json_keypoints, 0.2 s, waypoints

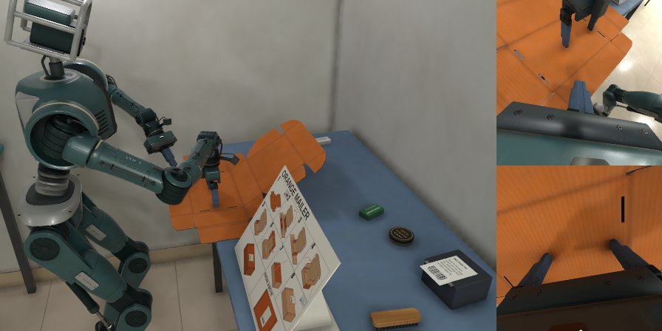R 453 -9 795, 2 0 -100, 0 -100 0, 110. L 330 145 853, 39 -63 -68, -84 -55 3, 0. Base. Camera 299 -1402 1649, 17 87 -47, 98 -21 -2
{"right": {"points": [450.6, -8.9, 914.8, 453.3, 56.2, 794.9, 452.6, -73.7, 794.8]}, "left": {"points": [283.5, 220.3, 934.3, 321.4, 139.4, 853.6, 338.1, 150.4, 852.9]}, "base": [0.0, 0.0, 0.000]}

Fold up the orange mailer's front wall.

{"right": {"points": [446.9, -10.2, 901.2, 446.9, 55.6, 781.7, 446.2, -74.4, 780.8]}, "left": {"points": [241.6, 218.9, 894.0, 280.2, 138.0, 813.6, 296.9, 149.1, 813.0]}, "base": [0.0, 0.6, 0.000]}
